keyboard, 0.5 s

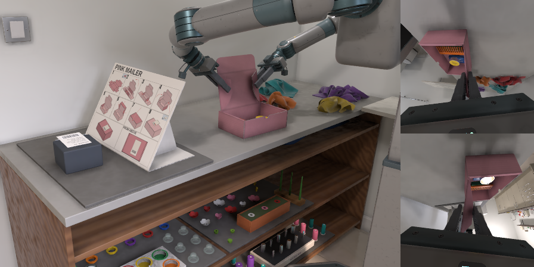R 242 384 1640, -62 51 -59, 55 -25 -80, 33. L 114 383 1553, 68 68 26, -56 25 79, 9. Base. Camera 1381, 1 35 94, 100 -2 0

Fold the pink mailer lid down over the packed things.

R> a1 w1 x25 L> x4
